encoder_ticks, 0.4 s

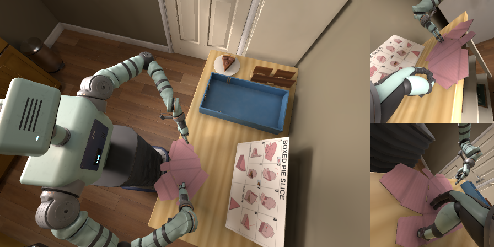R joints 39 40 -32 91 117 -100 -36, 439 -153 14, 0 1 -100, -23 97 1, 57, tips 11 5 104, 18 74 105, 3 73 105. L joints 35 63 -50 120 71 -50 20, 412 156 31, 7 -8 -99, -59 80 -11, 0, tips 27 -66 79, 25 -92 102, 4 -34 54. Torso joints 287. Base. Camera 505 -107 971, -10 33 -94, 99 11 -6
2487,2502,1680,3079,3375,910,1640,57,11,5,104,18,74,105,3,73,105,2449,2770,1483,3418,2853,1480,2277,0,27,-66,79,25,-92,102,4,-34,54,287,0,0,2048

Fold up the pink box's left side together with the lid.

2483,2498,1681,3071,3372,911,1631,57,12,5,104,17,74,105,3,73,105,2158,2888,1582,3529,2664,1790,2181,0,28,-65,80,24,-93,102,4,-34,54,287,0,0,2048
